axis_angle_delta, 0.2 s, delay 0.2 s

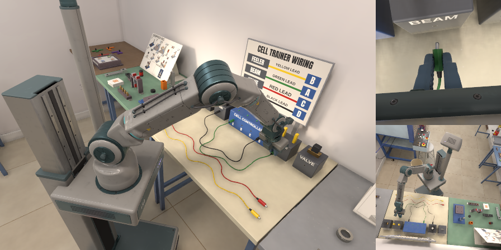R 655 290 911, 30 29 -91, 71 -71 1, 12. Base. Camera 383 -471 1555, -13 80 -59, 98 18 4

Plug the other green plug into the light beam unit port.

position: 0.5 0.6 -0.7; rotation: 0.24 0.03 0.97 3.0; gripper: 0.0
